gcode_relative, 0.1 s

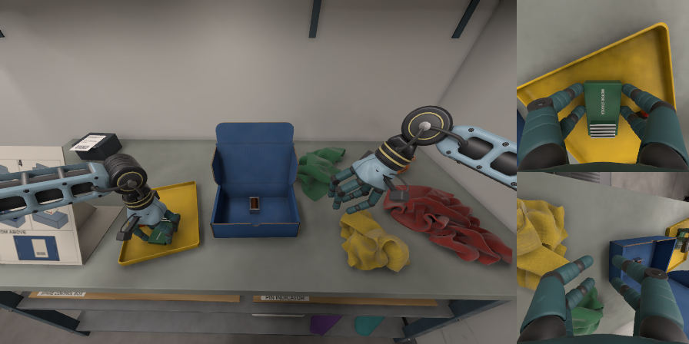R 451 -202 966, -1 43 -90, -1 90 43, 24, tips 18 -20 131, 19 20 131, -19 20 131, -19 -20 131. L 442 278 842, 0 0 -100, 12 99 0, 51, tips 18 33 131, 19 -34 131, -19 -34 131, -19 34 131. Base. Camera 138 0 1328, 76 0 -65, 0 -100 0

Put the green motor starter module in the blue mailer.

T1 G91 G1 X0.0 Y0.0 Z0.0 A0.0 B0.0 C0.0 S24.4
T2 G91 G1 X0.0 Y0.0 Z0.0 A0.0 B0.0 C0.0 S31.3
T2 M100 (thumb) 0.0 -5.6 -1.6
T2 M100 (index) 0.0 8.6 -3.0
T2 M100 (middle) 0.0 8.6 -3.0
T2 M100 (ring) 0.0 -8.2 -3.0
